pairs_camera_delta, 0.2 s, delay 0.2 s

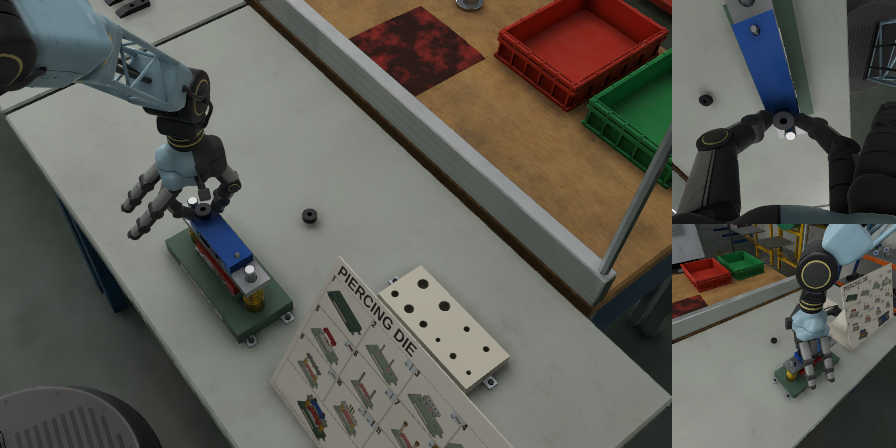R -239 -31 1387, 0 60 80, -95 25 -18, 27, tips 0 -27 176, 30 122 159, 0 24 178, -30 124 157. Base. Camera 2118, 0 -59 -80

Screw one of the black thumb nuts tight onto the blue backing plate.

position x=+0 y=+0 z=+0 rotation rx=+0.0 ry=-1.0 rz=-1.3 grip=-17 thumb thumb_x=+0 thumb_y=+10 thumb_z=-4 index index_x=+0 index_y=-9 index_z=+7 middle middle_x=+0 middle_y=-14 middle_z=-5 ring ring_x=+0 ring_y=-9 ring_z=+7 | base forward=+0 left=+0 turn_left=+0.0
